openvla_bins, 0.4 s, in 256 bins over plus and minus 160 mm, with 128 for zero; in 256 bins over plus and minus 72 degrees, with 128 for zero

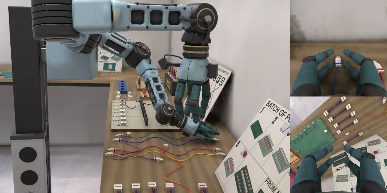R 111 40 806, -3 97 24, 47 -20 86, 23, tips 19 -20 131, 19 20 131, -19 20 131, -19 -20 131. L 283 161 1410, 91 40 12, 3 24 -97, 22, tips 18 19 131, 19 -19 131, -19 -19 131, -19 19 131. Base. Camera 509, 3 -97 -24

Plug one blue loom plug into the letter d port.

128 128 128 128 128 128 53 128 128 128 128 128 128 128 128 128 128 128 128 128 128 128 128 128 128 22 128 122 128 128 134 128 128 133 128 128 123 128 128 128 128
